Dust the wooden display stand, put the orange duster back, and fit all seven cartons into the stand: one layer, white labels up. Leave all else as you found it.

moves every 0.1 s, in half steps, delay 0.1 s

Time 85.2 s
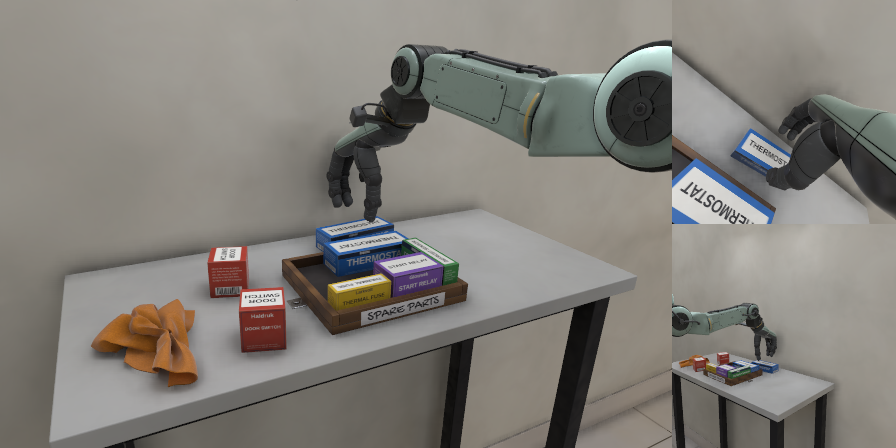C520 R507569452499600502449498586064t519515649i531598650m509598650r487548579e568515351

R500506500
R500512500
R500526500
R500536500
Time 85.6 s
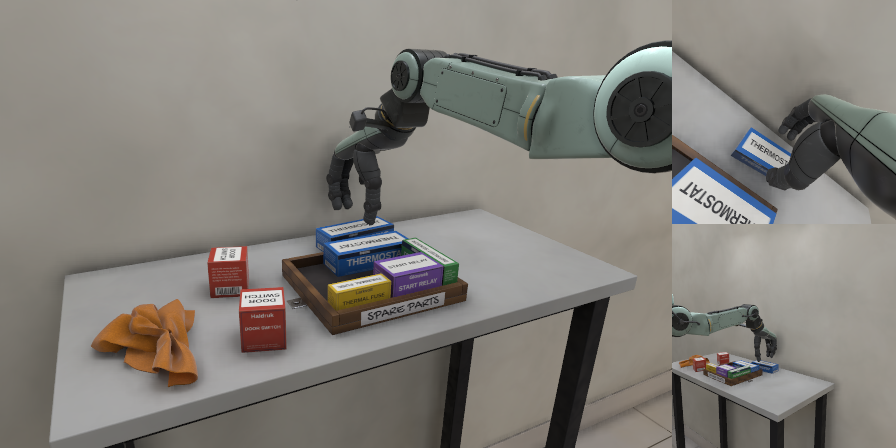C520 R507571452499600502449497586064t519515649i531598650m509598650r487548579e568515351

R500536500
R500532500t500502500i500498500m500498500
R501520498t500505500i500495500m500494500
R500508500
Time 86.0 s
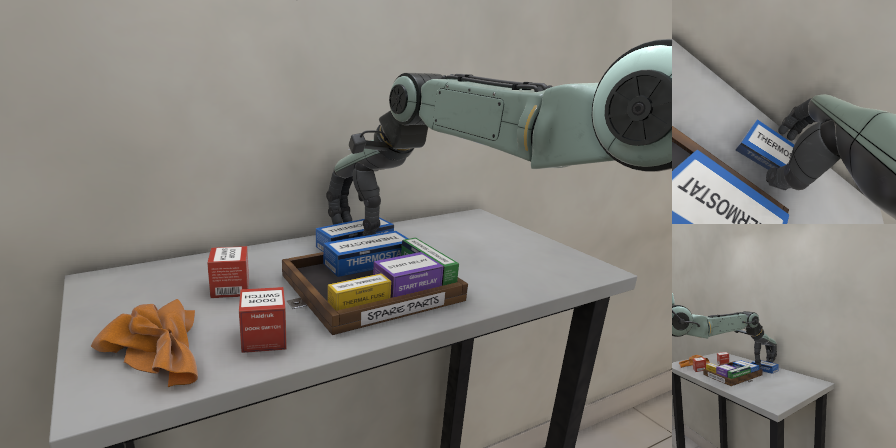C520 R507579452499600502449498586063t519515649i531597650m509597650r487548579e568515351

Rt500505500i500495500m500494500
R500500500t500504500i500495500m500494500
Rt500504500i500495500m500494500
Rt500504500i500494500m500499500
